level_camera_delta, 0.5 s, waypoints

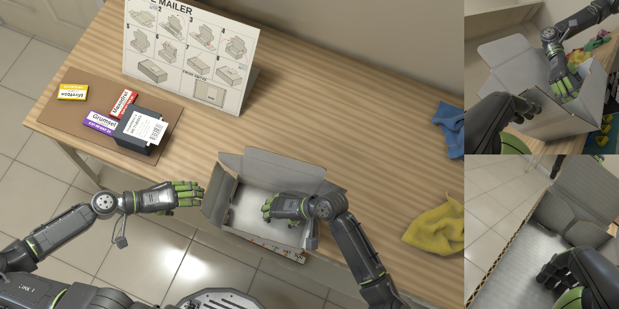R 136 1239 285, -2 100 -8, -95 1 33, 50, tips 15 14 124, 21 79 125, 4 79 125, -13 79 122, -27 82 109. L -129 1178 313, 56 82 10, -80 57 -17, 96, tips 15 12 123, 22 -106 124, 4 -107 125, -13 -107 121, -28 -105 102. Base. Camera 2058, 0 93 37, 100 0 0

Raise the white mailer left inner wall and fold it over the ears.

R501507499498500499505t500500500i500500500m499510502r500500500l500500500 L527480521502537517500t500500500i500497499m500500500r500500500l500499500
